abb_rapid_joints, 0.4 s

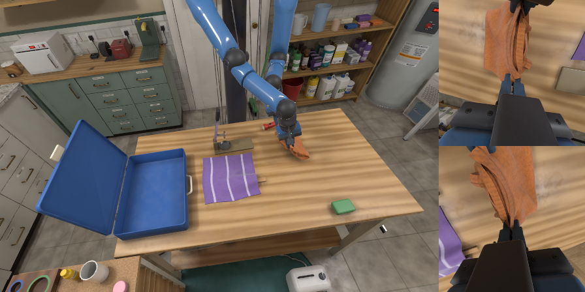R joints -29 45 36 13 -75 -151, 597 123 112, -1 24 -97, 5 97 24, 9. L joints -23 1 104 -15 -98 18, 460 116 113, 22 19 -96, -2 -98 -20, 8. Torso joints 837. Base. Camera 1173 -219 837, -66 2 -75, 13 99 -8
T_ROB_R: MoveAbsJ [-28.8,45.3,36.2,12.6,-75.5,-151.0], vmax, fine, tool0;
T_ROB_R: g_MoveTo 8.7;
T_ROB_L: MoveAbsJ [-23.3,1.3,104.0,-15.3,-97.6,17.5], vmax, fine, tool0;
T_ROB_L: g_MoveTo 8.1;
Set_torso [836.8];
Set_base [0.0,0.0,0.0];

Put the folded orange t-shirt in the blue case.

T_ROB_R: MoveAbsJ [-28.8,44.9,37.5,12.4,-76.1,-150.5], vmax, fine, tool0;
T_ROB_R: g_MoveTo 4.8;
T_ROB_L: MoveAbsJ [-23.2,1.3,104.6,-15.4,-98.1,17.3], vmax, fine, tool0;
T_ROB_L: g_MoveTo 6.9;
Set_base [0.0,-0.1,0.0];
